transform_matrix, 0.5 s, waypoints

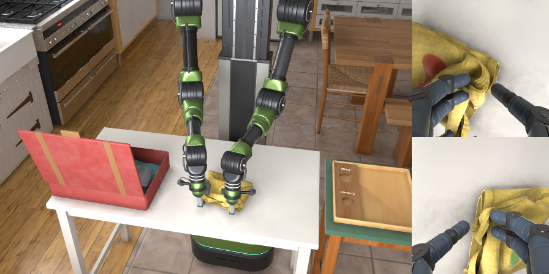R 551 -43 40, -44 6 -90, -90 -7 43, 26, tips 0 -22 145, 12 21 146, -12 21 147. L 564 77 41, -44 -6 -90, 89 11 -44, 26, tips 0 22 145, 12 -21 146, -12 -21 146. Base. Camera 1838 304 1232, -80 -21 -56, -24 97 -1
right matrix: 0.038 -0.898 -0.439 0.551 -0.996 -0.070 0.057 -0.043 -0.082 0.435 -0.897 0.040; gripper: 0.026; thumb: 0.000 -0.022 0.145; index: 0.012 0.021 0.146; middle: -0.012 0.021 0.147
left matrix: -0.129 0.888 -0.441 0.564 0.992 0.114 -0.061 0.077 -0.004 -0.445 -0.896 0.041; gripper: 0.026; thumb: 0.000 0.022 0.145; index: 0.012 -0.021 0.146; middle: -0.012 -0.021 0.146
base: 0.000 0.000 0.000

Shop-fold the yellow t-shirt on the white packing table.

right matrix: 0.032 -0.947 -0.319 0.565 -0.996 -0.056 0.068 -0.043 -0.082 0.316 -0.945 0.070; thumb: 0.000 -0.023 0.145
left matrix: -0.127 0.939 -0.320 0.580 0.992 0.113 -0.063 0.078 -0.022 -0.326 -0.945 0.070; thumb: 0.000 0.022 0.146; index: 0.012 -0.022 0.146; middle: -0.012 -0.022 0.147
